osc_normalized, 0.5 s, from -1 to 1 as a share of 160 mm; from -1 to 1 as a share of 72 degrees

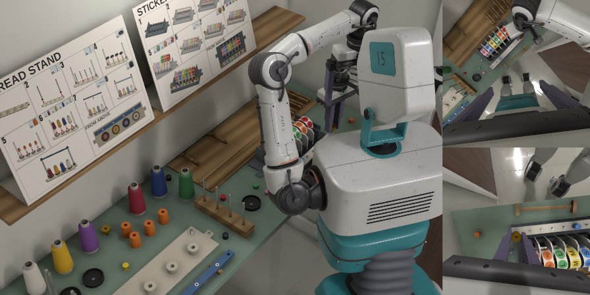R 505 -80 65, 0 0 -100, -35 94 0, 26. L 304 -26 345, 0 0 -100, 0 -100 0, 128. Base. Camera -961 652 1382, 73 -17 -66, -25 -97 -2

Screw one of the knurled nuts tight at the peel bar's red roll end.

[-0.002, -0.001, -0.088, 0.000, 0.000, 0.000, 1.00, 0.000, 0.000, 0.000, 0.000, 0.000, 0.000, -1.00, 0.000, 0.000, 0.000]
